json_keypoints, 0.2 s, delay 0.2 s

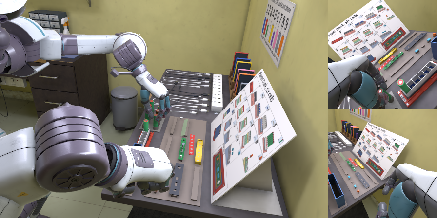R 755 -355 169, -17 25 -95, 85 52 -1, 11, tips 24 36 133, 26 80 135, 9 54 92. L 689 100 71, 4 0 -100, -98 21 -4, 9, tips 22 -43 153, 30 -73 154, 6 -73 154. Base. Camera 855 -712 578, -14 86 -50, 98 18 4
{"right": {"points": [775.0, -385.8, 283.0, 741.9, -363.4, 168.8, 768.1, -347.3, 168.5], "thumb": [24.0, 35.9, 133.5], "index": [25.9, 80.2, 135.4], "middle": [8.7, 54.1, 92.4]}, "left": {"points": [684.8, 99.9, 190.7, 675.4, 102.8, 70.3, 703.5, 96.7, 71.4], "thumb": [22.0, -43.5, 152.6], "index": [29.9, -72.9, 154.1], "middle": [5.9, -72.5, 154.4]}, "base": [0.0, 0.0, 0.000]}

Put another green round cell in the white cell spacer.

{"right": {"points": [774.9, -385.9, 283.1, 741.8, -363.5, 168.9, 768.1, -347.3, 168.6], "thumb": [24.0, 35.0, 133.0], "index": [25.8, 80.3, 135.5], "middle": [8.7, 54.3, 91.9]}, "left": {"points": [684.7, 99.8, 200.8, 679.7, 101.8, 80.5, 699.2, 97.6, 81.2], "thumb": [22.6, -52.9, 149.3], "index": [29.9, -66.9, 152.1], "middle": [6.0, -68.4, 152.5]}, "base": [0.0, 0.1, 0.000]}
